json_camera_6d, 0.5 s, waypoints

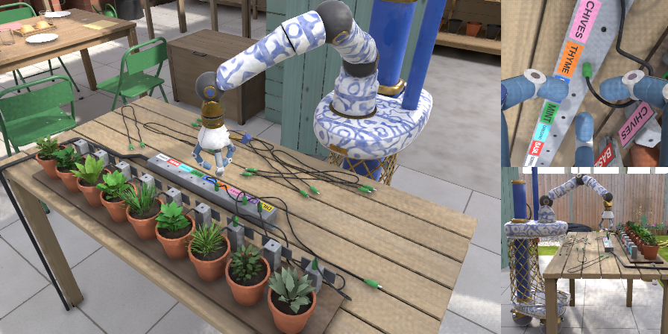R -96 8 1065, 1 82 57, -70 41 -58, 32, tips 0 -24 133, 21 12 133, -21 12 133. Base. Camera 736, -1 -81 -58
{"arm": {"position": [-0.096, 0.008, 1.065], "rotation": [0.715, 0.394, -0.578, -0.699, 0.414, -0.583], "gripper": 0.032, "thumb": [0.000, -0.024, 0.133], "index": [0.021, 0.012, 0.133], "middle": [-0.021, 0.012, 0.133]}, "base": [0.000, 0.000, 0.000]}

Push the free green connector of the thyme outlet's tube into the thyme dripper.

{"arm": {"position": [-0.094, -0.005, 1.060], "rotation": [0.713, 0.385, -0.586, -0.701, 0.416, -0.579], "gripper": 0.032, "thumb": [0.000, -0.025, 0.133], "index": [0.021, 0.012, 0.132], "middle": [-0.020, 0.012, 0.132]}, "base": [0.000, 0.000, 0.000]}
